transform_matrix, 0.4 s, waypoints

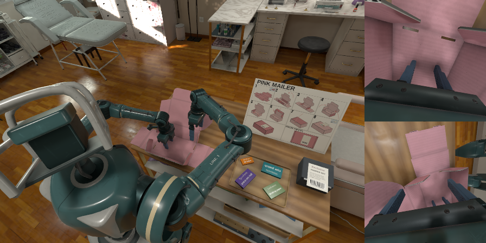R 488 -105 124, -21 0 -98, -98 -1 21, 109. L 428 47 15, 0 0 -100, 100 2 0, 46. Base. Camera -60 -378 897, 56 36 -74, 43 -89 -10
right matrix: 0.006 -0.977 -0.215 0.488 -1.000 -0.006 0.001 -0.105 -0.003 0.215 -0.977 0.124; gripper: 0.109
left matrix: -0.017 1.000 0.003 0.428 1.000 0.017 0.001 0.047 0.001 0.003 -1.000 0.015; gripper: 0.046
base: 0.000 0.000 0.000

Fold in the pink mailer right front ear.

right matrix: 0.007 -0.981 -0.195 0.474 -1.000 -0.006 -0.005 -0.106 0.004 0.195 -0.981 0.093
left matrix: -0.019 1.000 0.007 0.428 1.000 0.019 0.000 0.047 0.000 0.007 -1.000 0.004
